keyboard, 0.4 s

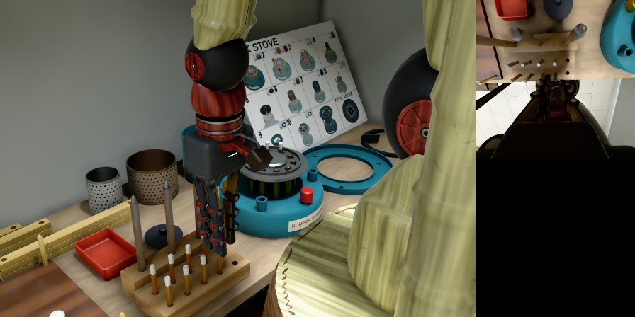R -29 456 617, 0 100 0, 71 0 70, 18. Camera 564, 0 46 89, 100 1 0

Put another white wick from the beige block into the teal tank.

> d1 f15 w1 x18
